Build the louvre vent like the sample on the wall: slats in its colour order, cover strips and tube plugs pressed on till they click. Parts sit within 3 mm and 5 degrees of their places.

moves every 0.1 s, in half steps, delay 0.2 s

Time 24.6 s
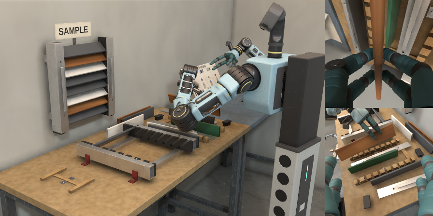C517 R583595760432548444443513581112t519434631i519566631m481566631r481434631e677614763 L525632709489579560455549426004t519510630i519490631m481490631r481510631e525623607

L409498427504448493500
L412498422504448493500
L413498416505448496500e520478435
L415496412505448496500e523482437
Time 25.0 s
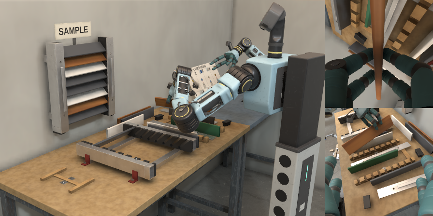C517 R583595760432548444443513581112t519434631i519566631m481566631r481434631e677614763 L510631699476579557479553418004t519510630i519490631m481490631r481510631e526619596

L416496406507448497500e530490441
L419498401505448499500e536498447
L421500395505448499500
L423500391504446500500
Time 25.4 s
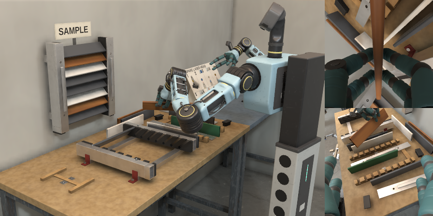C517 R583595760432548444443513581112t519434631i519566631m481566631r481434631e677613763 L496631685463578551504556417004t519510630i519490631m481490631r481510631e531617586

L426502386506446501500
L428504383505446503500t500482491
L433506378506446506500
L435508375506446506500
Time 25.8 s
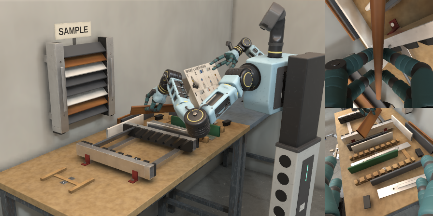C517 R583595760432548444443513581112t519434631i519566631m481566631r481434631e677613763 L483631668450576542527559424004t519510630i519490631m481490631r481510631e539621580

L441510372507446509500
L443512368508446510500
L447514366507448511500
L450516365507448511500
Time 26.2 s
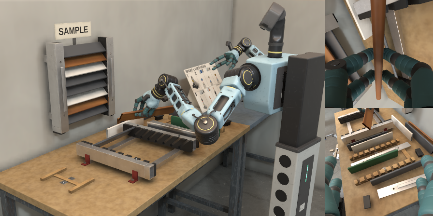C517 R583595760432548444443513581112t519434631i519566631m481566631r481434631e677613763 L472632649438573529545563437004t519510630i519490631m481490631r481510631e548626577

L455522373504450512500
L461530386506456510500
L474546419503468507500
L486554452
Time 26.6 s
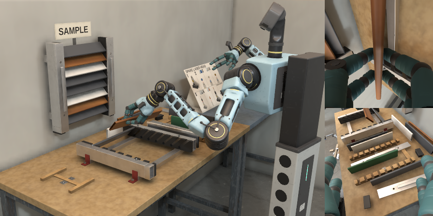C517 R583595760432548444443513581112t519434631i519566631m481566631r481434631e677613763 L463635629428568513556569453004t519510630i519490631m481490631r481510631e557631577

L496546479
hold
hold
hold
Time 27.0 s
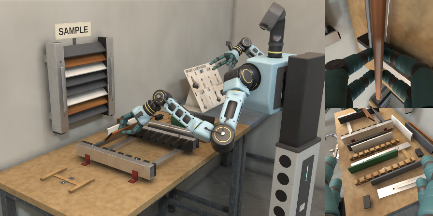C517 R583595760432548444443513581112t519434631i519566631m481566631r481434631e677613763 L460642620425566506559570460004t519510630i519490631m481490631r481510631e561633577

hold
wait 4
L504496500
hold
hold
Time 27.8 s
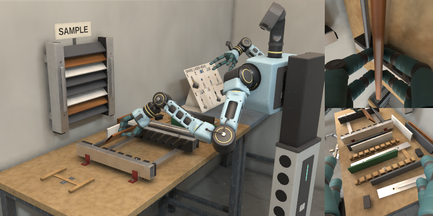C517 R583595760432548444443513581112t519434631i519566631m481566631r481434631e677613763 L460643620425566506559570460004t519510630i519490631m481490631r481510631e561633577

hold
L492508505502500504500
L484518511
L480522514
L483520513
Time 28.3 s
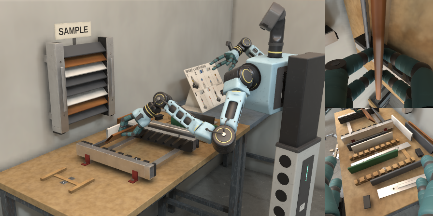C517 R583595760432548444443513581112t519434631i519566631m481566631r481434631e677613763 L460644621425566506558571460004t519510630i519490631m481490631r481510631e561634578

L488516512
L494514510502502501500
L494512510
L494510510504504500500e492496498
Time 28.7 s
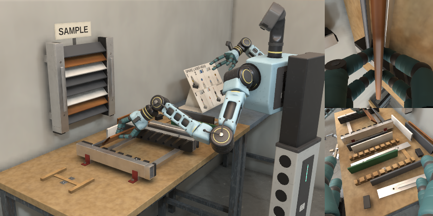C517 R583595760432548444443513581112t519434631i519566631m481566631r481434631e677613763 L457647623424565506558571460004t519510630i519490631m481490631r481510631e559634579

L490512508505506499500e490496497
L490514506507506497500
L484518507505506496500
L480522509
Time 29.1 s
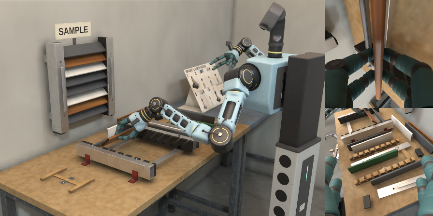C517 R583595760432548444443513581112t519434631i519566631m481566631r481434631e676613763 L455649625424565509557572460004t519510630i519490631m481490631r481510631e558634579

L472530516503504499500
L467538520503502499500
L466542522
L469538521
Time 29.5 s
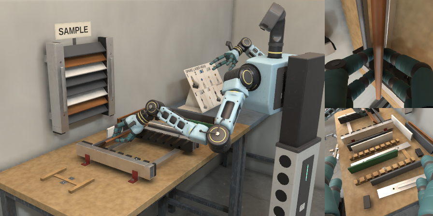C517 R583595760432548444443513581112t519434631i519566631m481566631r481434631e676614763 L452653627426566512557572460004t519510630i519490631m481490631r481510631e555634581

L474530517
L480522514
L489514507
L495506504
